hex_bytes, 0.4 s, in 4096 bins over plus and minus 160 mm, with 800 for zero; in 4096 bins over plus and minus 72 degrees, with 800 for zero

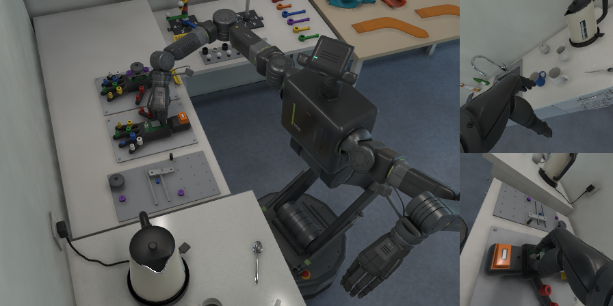R -198 1332 1204, -1 100 -5, -9 -5 -99, 2, tips 15 35 124, 16 58 126, 6 45 63, -10 42 56, -22 42 51. L 356 1051 481, 0 100 0, 83 0 55, 96, tips 15 12 123, 21 -106 124, 4 -106 125, -13 -107 122, -28 -104 102. Base. Camera 2250, 3 78 62, 100 -4 0

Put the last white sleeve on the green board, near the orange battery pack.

7FD80378E800800800EE67F97AE80E7F88518108008008008008008008008008007FC800802800800800000800800800800800800800800800800800800800800800800800800
